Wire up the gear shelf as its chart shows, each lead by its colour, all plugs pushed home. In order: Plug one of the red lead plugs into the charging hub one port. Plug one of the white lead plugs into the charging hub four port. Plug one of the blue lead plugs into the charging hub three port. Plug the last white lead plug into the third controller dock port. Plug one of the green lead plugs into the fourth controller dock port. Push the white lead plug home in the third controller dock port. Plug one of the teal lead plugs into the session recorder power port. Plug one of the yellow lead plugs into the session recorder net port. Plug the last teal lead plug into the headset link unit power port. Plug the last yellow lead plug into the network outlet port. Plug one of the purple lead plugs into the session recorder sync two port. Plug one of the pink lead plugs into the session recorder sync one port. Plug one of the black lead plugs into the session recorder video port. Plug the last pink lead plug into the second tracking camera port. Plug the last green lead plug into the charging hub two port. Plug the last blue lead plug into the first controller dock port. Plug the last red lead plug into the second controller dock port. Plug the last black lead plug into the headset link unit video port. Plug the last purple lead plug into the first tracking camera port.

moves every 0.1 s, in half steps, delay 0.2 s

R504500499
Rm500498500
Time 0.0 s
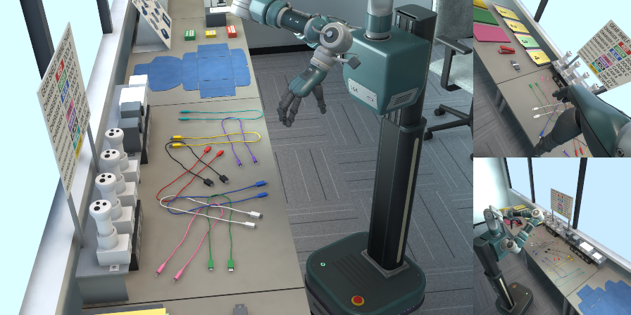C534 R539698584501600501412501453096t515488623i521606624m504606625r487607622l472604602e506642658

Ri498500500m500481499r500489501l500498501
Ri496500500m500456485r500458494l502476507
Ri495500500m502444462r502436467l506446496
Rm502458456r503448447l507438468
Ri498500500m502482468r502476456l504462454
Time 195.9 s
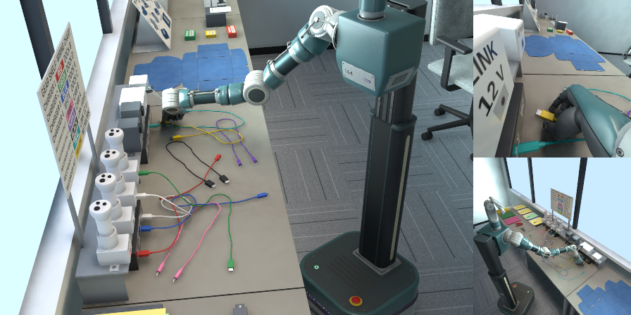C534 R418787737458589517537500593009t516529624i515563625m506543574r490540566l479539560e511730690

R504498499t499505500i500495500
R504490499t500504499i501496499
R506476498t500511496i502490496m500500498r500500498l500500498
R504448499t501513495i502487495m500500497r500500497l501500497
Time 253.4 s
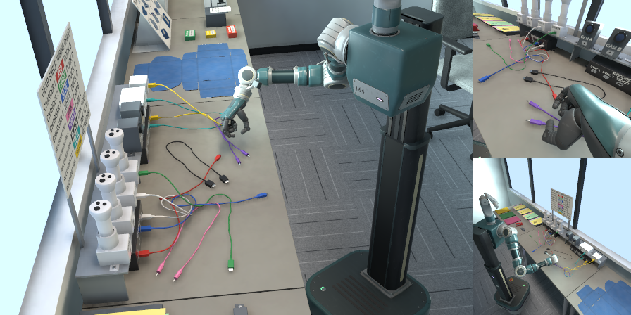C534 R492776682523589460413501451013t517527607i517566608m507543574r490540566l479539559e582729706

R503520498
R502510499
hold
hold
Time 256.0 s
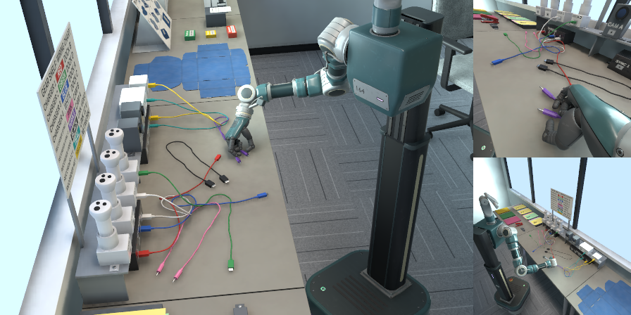C534 R496791676527589463419500442013t517527606i517566607m507543574r490540566l479539559e580733701

Ri501495500
Rt500502500i501495500
Ri501495500
Rt500503500i501495500
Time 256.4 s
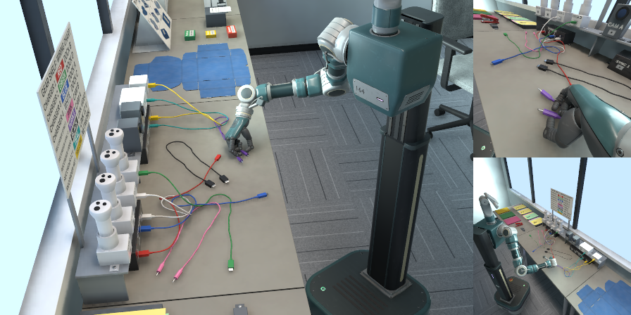C534 R496791676527589463419500441006t518532606i518561608m507543574r490540566l479539559e579733701

R502500499i500495500
R503490498i500499500
R503476498t500506497i501493496m500500499r500500498l500500499
R502452499t501513493i502487492m500500497r500500497l500500497
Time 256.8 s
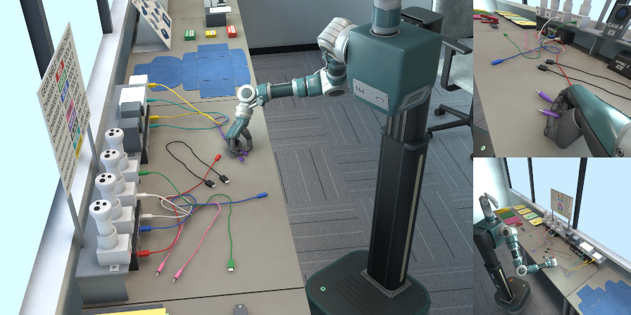C534 R496791676527589463419500442002t518534607i519557609m507543574r490540566l479539559e579733701

R501434497t501511494i502488493
R501448497t501508496i500492495m500500497r500500497
R501474497i496493496m500500497r500500497l501500498
R500490500m500500497r500500497l501501498
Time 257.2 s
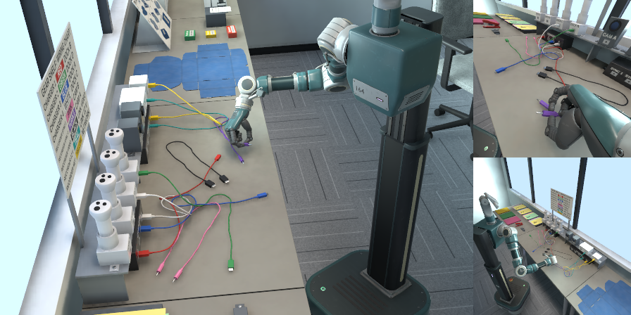C534 R496781676527589463419500442000t516535607i525554607m507544572r490540564l479539557e581730704

Rm500500497r500500497l501501498
Rt501508496i501492495m500500497r500500497l500500498
Rm500500497l500500498
R499496498500502500500t500507496m500500497r500501497l500500498
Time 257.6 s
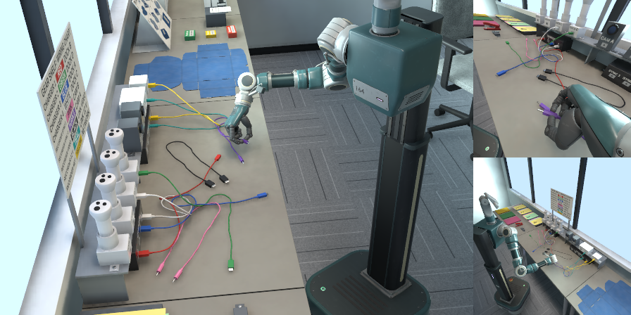C534 R496779676527589463419501442000t517535606i519556608m507544568r490540560l479540554e581729705

R491476501500510500500
R479456504502522499500i501491495m500501498l500501498
R462458511502538499500
R451470516501550502500t500508496m500501498r499501499
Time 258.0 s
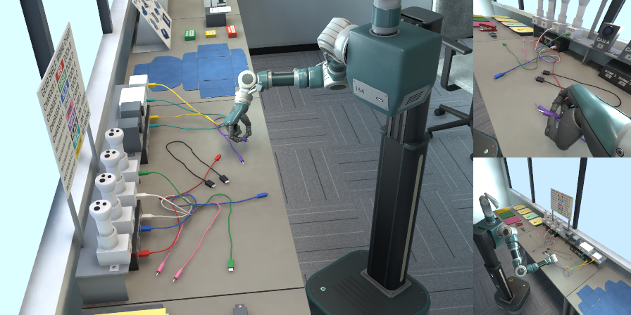C534 R494775677526589462416501446000t517535606i519555608m507544565r491541557l479540552e582729705

R445482518501558502500
R443490516501558502500t499508496i502490494r499502499l500501500
R443494516501558502500t500510495i503488492
R443496516500558500500t500512494i503487491
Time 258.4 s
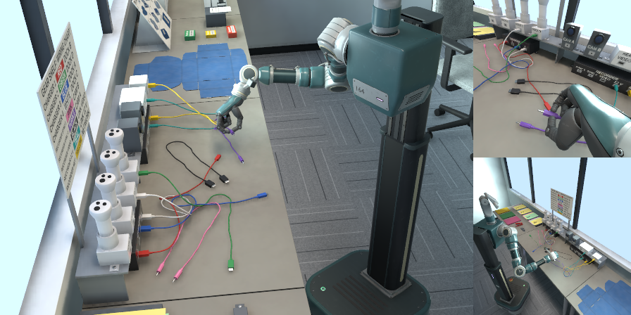C534 R483770680510589456402501480001t516535606i519555608m507545563r490542556l479541551e583730704

R443498516502558499500t501514492i504485489e478536460
R442498514503558501500t501515492i504484488
R443502512503558501500t501517490i504482486
R444506513503558501500
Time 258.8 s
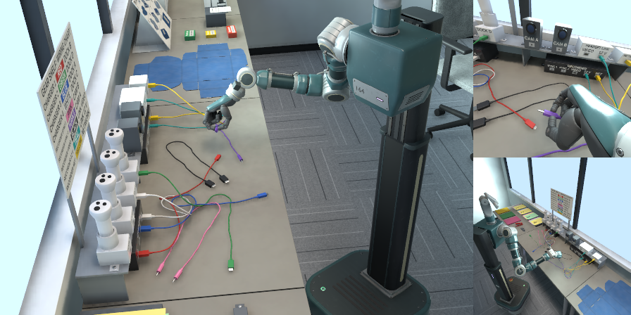C534 R470769684491590456403501523000t515535606i519555608m507545563r490543556l478542551e580736697

R443510516502560499500
R444514513502560499500t502516491
R444520513502558499500
R446524512502558499500
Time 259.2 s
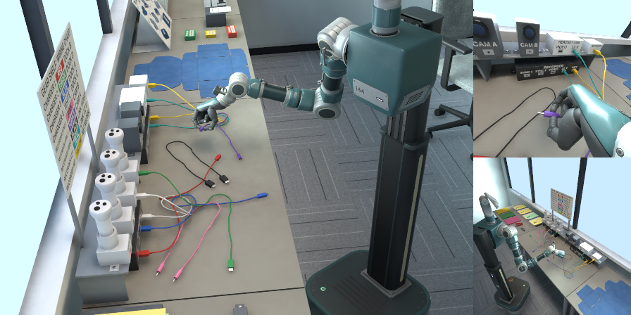C534 R456770688474590465421501562000t513535606i519555607m507545563r490543556l478542551e571745684

R446528512502558499500
R446530512502558499500
R444534513502556499500
R443536512502554499500
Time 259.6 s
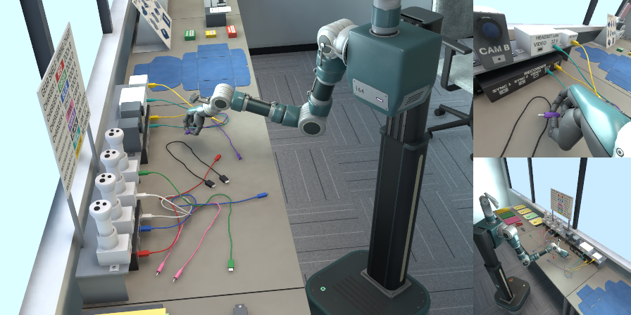C534 R444776692462590480454501589000t511536605i519554607m507545563r490543556l478542551e556750667

R442534507502548499500
R444528506502540499500
R452520503502526499500
R461512502500514500500
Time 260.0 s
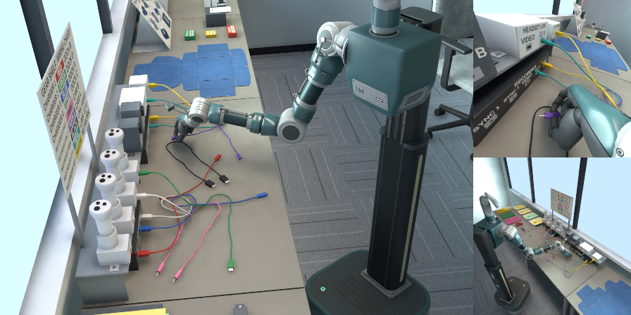C534 R430783694457590495489500599000t511536605i519554607m507545563r490543556l478542551e538747653

R477504501500508500500t505513494i503485488
R490500499t504509497i502489492r500501499l500500499
Rt505505498i501492495m500501499
R501498497
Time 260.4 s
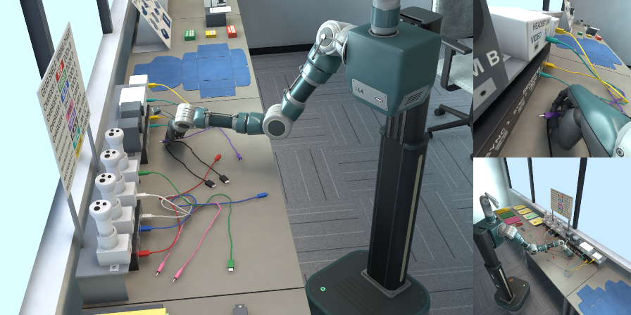C534 R423786695458591500500500600000t511536605i519554607m507545563r490543556l478542551e526741651

R502498499
Ri502491494m500500501l500500501
hold
hold
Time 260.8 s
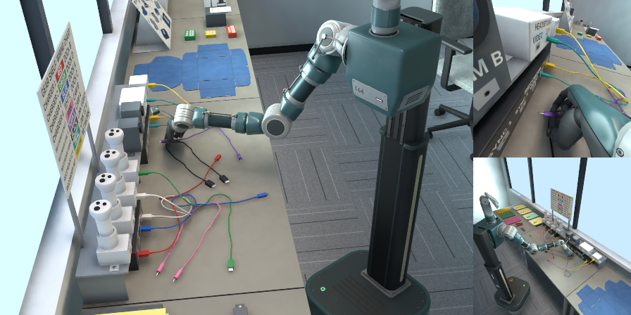C534 R422786695458591500500500600001t514535606i519555608m507546562r490543555l478542550e525741651

R504498499
R506498501
hold
hold
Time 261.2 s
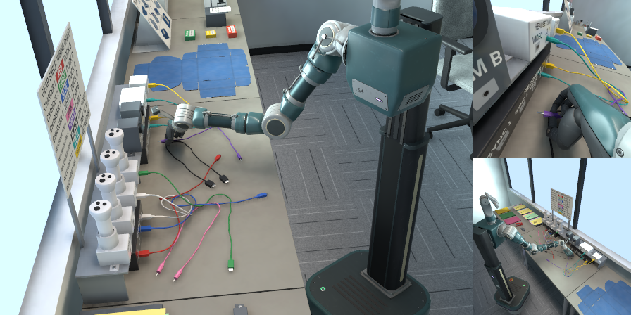C534 R422786695458591500500500600001t514535606i519555608m507546563r490544555l477542551e525741651

hold
R482498495500508507500
R464498493501514512500
R464496493501512512500
R477496498502508506500
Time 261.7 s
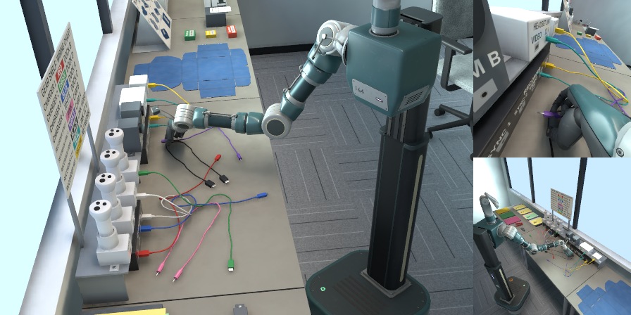C534 R421786695456590501502500600001t514535606i519555608m507546563r490544555l477542551e524740650

R492496498
R499496498
hold
hold
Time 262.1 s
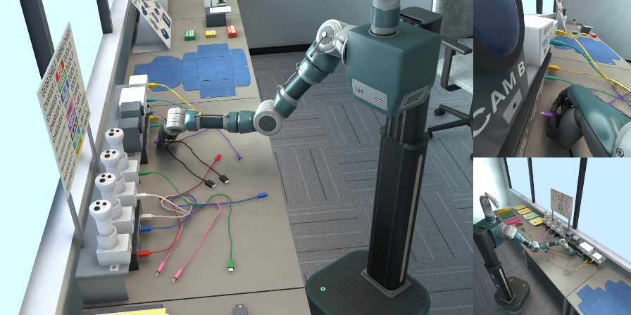C534 R415786695452588505509499600001t514535606i519555608m507546563r490544555l477542551e518736650

R499498498
R496498498
R493496497498500501500
R494496499
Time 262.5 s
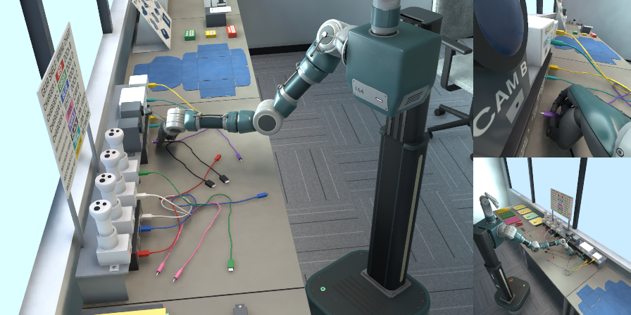C534 R414786694452587505509499600001t514535606i519555608m507546563r490544555l477542551e518736650

R496496501
Rt502509496i502489493
Rt503511495i503488491
Rt503512494i502486490
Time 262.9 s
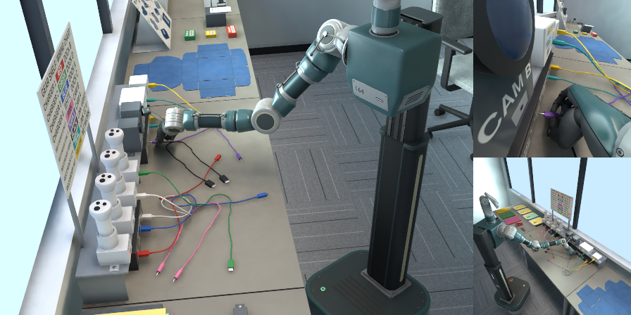C534 R413786694452587504509500600001t513535606i519555608m507546563r490544555l477542551e517735650

R501496497t504514493i502486490
Rt505515492i504484487
Rt505516492i503483487
R510498501t505514493i504484488
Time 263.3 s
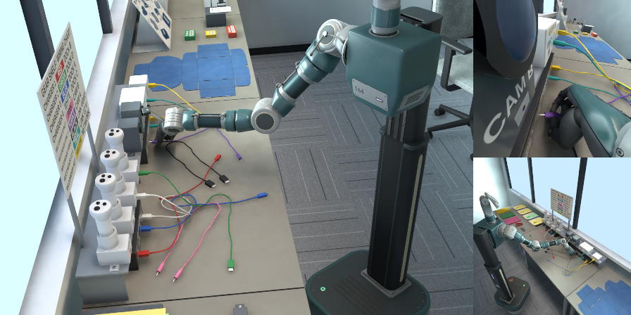C534 R413785694451587504509500600000t511535605i519555607m507546563r490544555l477542551e516735650

R516500502t505510496i503487491m500500499l501500500
R516500502t505505498i502492494l501500499
R509498499l501500500
hold
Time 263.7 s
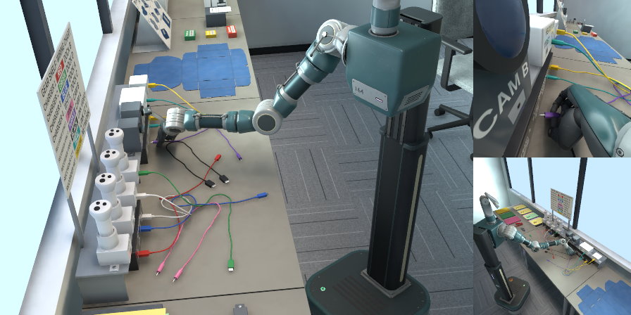C534 R414786694451587504508500600000t512535606i519555608m507546562r490544555l478542551e518736650

Rt502506497i498494496m500500501
hold
hold
Ri501491494
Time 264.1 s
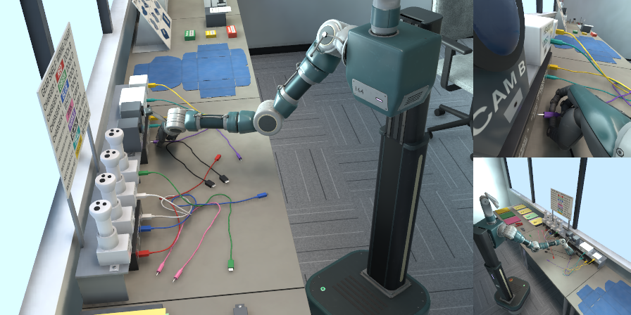C534 R415786694451587504509500600000t513535606i521555607m507546562r490544555l478542551e518736650

R506496498
R537496494501498497500
R570496489499496496500
R583498488499494496500t502507497i502490493e576548495
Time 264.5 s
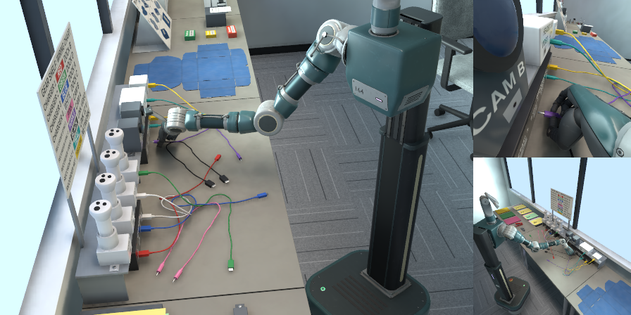C534 R416785694452587504508500600001t513535606i519555608m507546563r490544555l478542551e519736650

R576504488501494497500t502509496i502488492
R552518492501496497500t502511495i503486491
R524526496501498497500i502487491
R506520498t503506497i500493495m500500499
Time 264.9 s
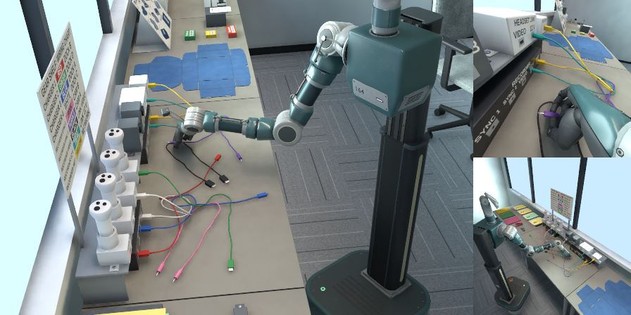C534 R432786692454589502504500600000t513535606i521555607m507546563r490544555l478542551e534746648

R504510499t503506498i501492495
hold
hold
hold
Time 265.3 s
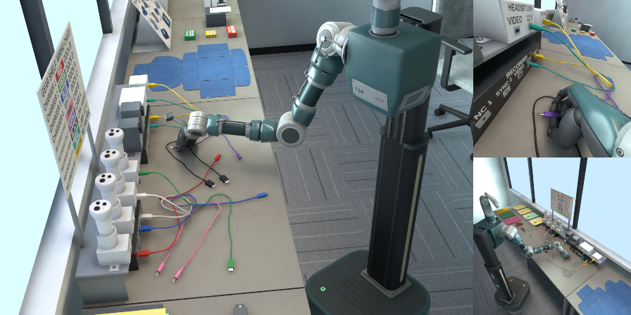C534 R434790691455589502504500600000t513535606i520555608m507546562r490544555l478542551e537747648

Rt502505498i500493496m500500501
Rt501502499i500497498m500500501
Rt500499500i500501500m500500499
R503496501m500500499
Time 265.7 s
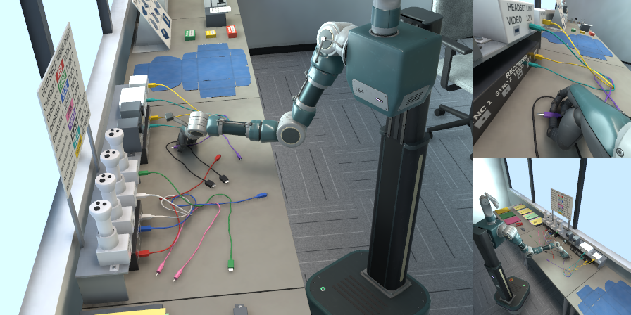C534 R434790691455589502504500600000t513535606i520555608m507546562r490544555l478542551e537747647

R503494501t500498500i500502500
R504490499t500497500i500502500
R512474497t500494500i500506499m500500502r500499501l500500501
R521460496t502493501i499509500m500498506r500498504l500498503e517506508
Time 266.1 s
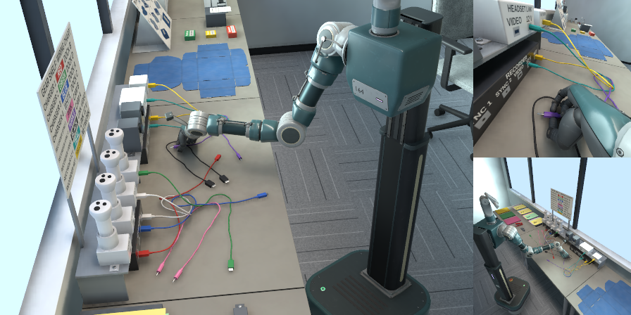C534 R434790691455589502504500600003t513533606i520557608m507546562r490544555l478542551e537747648

R518468495t503496500i498508500m500498508r500498507l501498505e513504513
Rt504499500m500498507r500499504l501497504
Ri498501500m500500506l501499504
Ri499500500m500500505r500500502l500499504
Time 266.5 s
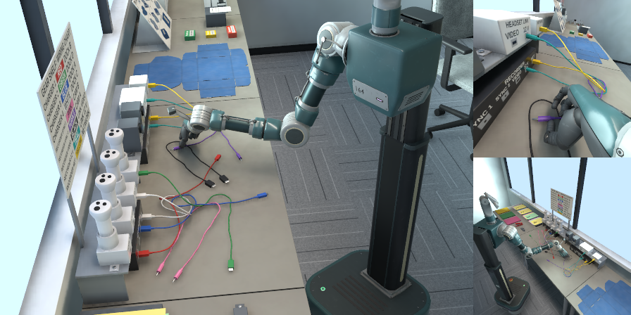C534 R437784691455589502504500600013t515526607i519566608m507544568r490541560l478540554e540748648

hold
hold
R504488502500484500500r500500502l501500501
R504476502500468500500r500500502
